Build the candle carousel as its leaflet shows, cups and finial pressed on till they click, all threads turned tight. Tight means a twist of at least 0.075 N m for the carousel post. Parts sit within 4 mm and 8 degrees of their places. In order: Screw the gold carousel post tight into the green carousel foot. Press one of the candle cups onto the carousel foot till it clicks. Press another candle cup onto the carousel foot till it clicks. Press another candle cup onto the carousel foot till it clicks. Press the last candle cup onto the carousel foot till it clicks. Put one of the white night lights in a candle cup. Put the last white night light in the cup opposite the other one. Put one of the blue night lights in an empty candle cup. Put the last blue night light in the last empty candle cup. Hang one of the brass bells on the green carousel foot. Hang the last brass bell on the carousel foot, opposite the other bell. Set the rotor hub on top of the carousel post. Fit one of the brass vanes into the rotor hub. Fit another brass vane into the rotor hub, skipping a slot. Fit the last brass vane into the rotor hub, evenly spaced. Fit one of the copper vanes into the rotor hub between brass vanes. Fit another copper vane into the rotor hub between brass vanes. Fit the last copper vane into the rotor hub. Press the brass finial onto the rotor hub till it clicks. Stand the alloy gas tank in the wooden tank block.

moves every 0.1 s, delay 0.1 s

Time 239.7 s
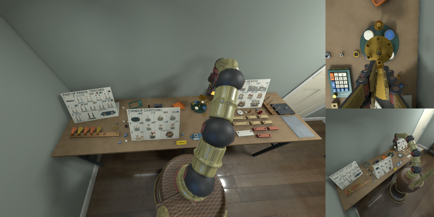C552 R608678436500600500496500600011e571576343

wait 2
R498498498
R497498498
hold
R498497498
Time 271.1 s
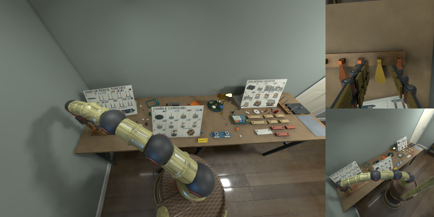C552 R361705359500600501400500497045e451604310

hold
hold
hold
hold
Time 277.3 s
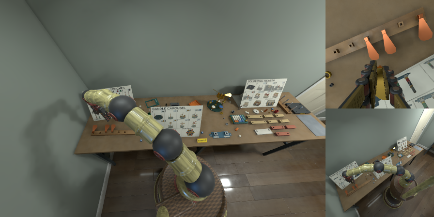C552 R385698379501600502406500535011e462589317

R555491539500522499500
R554491540500522499500
R554492540501522500500
R554492541501522500500
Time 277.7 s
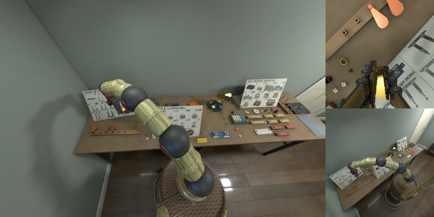C552 R407695396501600501422500562011e474583325

R555491540500522500500
R555492540500522499500
R554492540501522499500
R553492540501522500500
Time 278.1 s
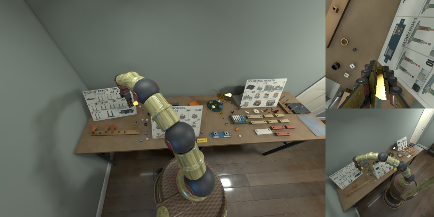C552 R430693413501600501446500584011e485580333

R554492540500522500500
R555492540500522500500
R555492540500522500500
R554491540501521500500
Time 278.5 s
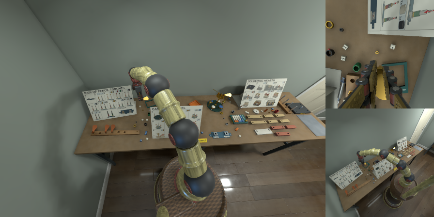C552 R452690430501600500475500597011e495581341

R554492540501521499500
R554492539501522499500
R557493535500523500500
R560492528501523500500
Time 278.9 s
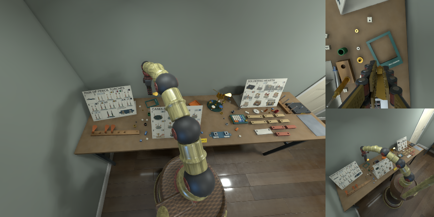C552 R474687446501600500507500600011e506586350

R564492516501523500500
R566491505501523500500
R568491497500522500500
R567491493500522499500
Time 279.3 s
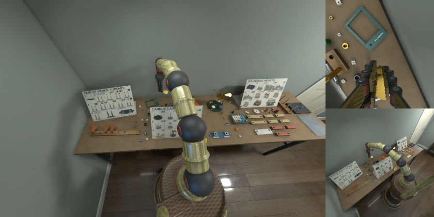C552 R500685452500600500539500592011e519585353

R567493491500522499500
R566493492500522499500
R566492491500522500500
R566492491500522500500
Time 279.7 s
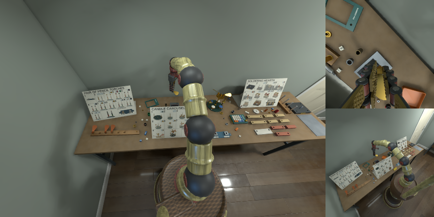C552 R528682449500600500566500575011e532578350

R566491491500522499500
R566492491500522499500
R566492491500521499500
R566493491500522499500
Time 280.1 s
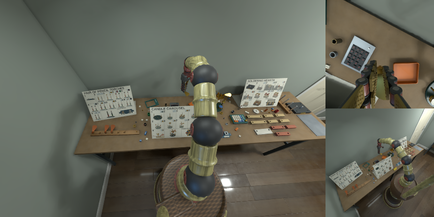C552 R556680446500600500587500550011e545574347

R565493491500522499500
R565492491500522500500
R565492490500522500500
R566492490500522499500
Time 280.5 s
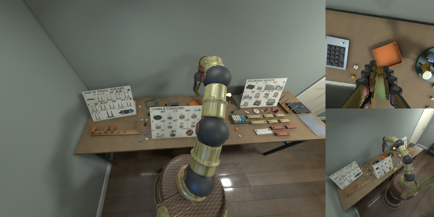C552 R583678443500600500598500520011e558574346

R566492491500522499500
R565492491500522499500
R565492491500521499500
R564492491500521499500
